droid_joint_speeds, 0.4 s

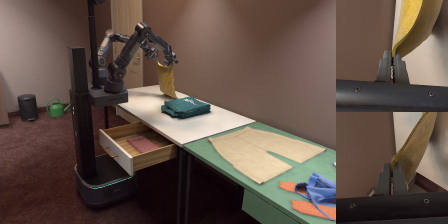R joints 2 28 5 95 34 24 47, 609 -108 1126, 56 54 -63, -75 1 -66, 3. L joints 24 42 60 97 -91 58 -24, 610 132 1127, 67 0 -74, -74 0 -67, 3. Torso joints 590. Base. Camera -693 -1946 1491, 54 77 -33, 82 -56 2

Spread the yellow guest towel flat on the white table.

[0.28, -0.08, 0.24, 0.52, 0.23, -0.27, -0.32, 1.00, 0.16, -0.07, 0.00, 0.52, -0.12, -0.06, 0.39, 1.00, 0.000, 0.000, 0.000, 0.000]
